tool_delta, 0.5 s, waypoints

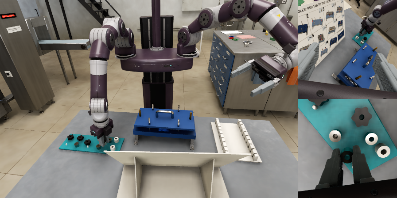R -246 596 591, -10 99 5, 56 1 83, 21. L 328 278 542, -89 40 -21, -34 -29 90, 94. Base. Camera 651, -2 52 85, 100 4 0

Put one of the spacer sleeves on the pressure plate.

R477543352500500500479 L500500500 B500500500
